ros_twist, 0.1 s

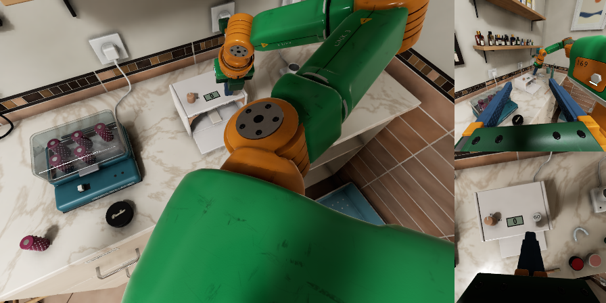R 213 -471 949, 20 -31 -93, -87 -49 -2, 0. L 348 81 1152, -16 -98 -7, -98 15 13, 80. Camera 74 -64 1399, 16 -45 -88, -94 -33 0

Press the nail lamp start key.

right_twist: {linear: {x: 0.000, y: 0.000, z: 0.000}, angular: {x: 0.00, y: 0.00, z: 0.00}}
right_gripper: {position: 0.000}
left_twist: {linear: {x: 0.000, y: 0.000, z: 0.000}, angular: {x: 0.00, y: 0.00, z: 0.00}}
left_gripper: {position: 0.080}
